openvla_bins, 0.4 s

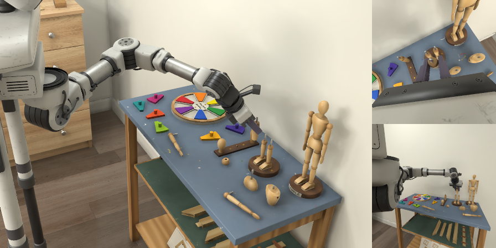R 228 12 1521, 60 57 55, 25 52 -82, 22. Base. Camera 993, 4 -85 -53

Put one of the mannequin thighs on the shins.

130 128 126 128 128 128 1 128 128 128
